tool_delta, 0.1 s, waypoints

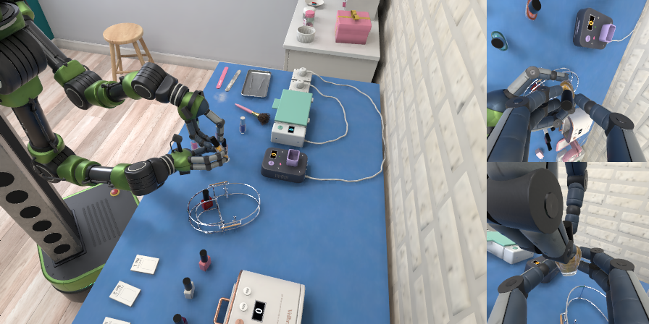R -63 696 661, 99 -10 14, 9 -35 -93, 25, tips 0 -22 144, 12 22 147, -12 20 146. L -82 654 675, 48 84 -25, 84 -52 -16, 18, tips 0 19 145, 12 -16 146, -12 -18 147. Camera 1609, 0 74 67, 100 0 0

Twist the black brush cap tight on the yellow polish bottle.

R499500500500500500485t500524490i500476491m500480492 L500500500499499499505t500501500i500496501m500498500
